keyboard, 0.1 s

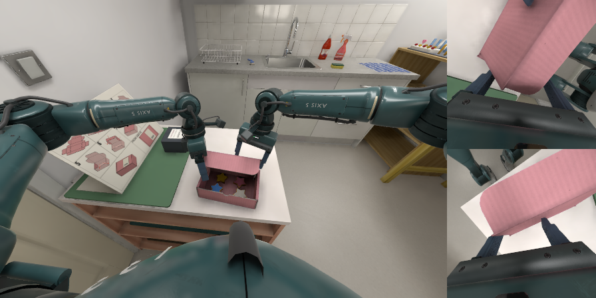R 89 384 352, -16 98 -10, -90 -10 42, 80. L -67 390 327, 15 97 -20, 17 -23 -96, 100. Base. Head 6 43. Camera 534, 0 69 73, 100 0 0

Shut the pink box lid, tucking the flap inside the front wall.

R> x1 L> d1
